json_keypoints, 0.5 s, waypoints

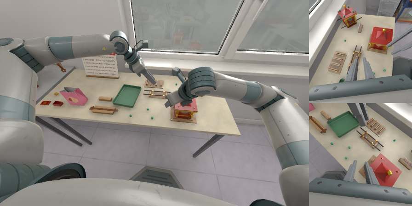R 490 -16 138, 36 28 -89, 62 -79 0, 30. L 612 95 182, 22 -49 -84, -91 -41 0, 20. Base. Camera 132 13 566, 63 10 -77, 15 -99 0
{"right": {"points": [447.2, -49.2, 244.7, 474.8, 4.1, 137.8, 506.0, -35.5, 138.0]}, "left": {"points": [585.7, 153.5, 283.6, 594.2, 86.6, 182.4, 630.5, 103.0, 182.4]}, "base": [0.0, 0.0, 0.000]}

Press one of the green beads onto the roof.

{"right": {"points": [430.7, 31.1, 155.2, 443.1, 90.5, 48.7, 483.7, 60.7, 48.7]}, "left": {"points": [585.5, 153.8, 283.6, 594.0, 86.9, 182.4, 630.3, 103.4, 182.4]}}
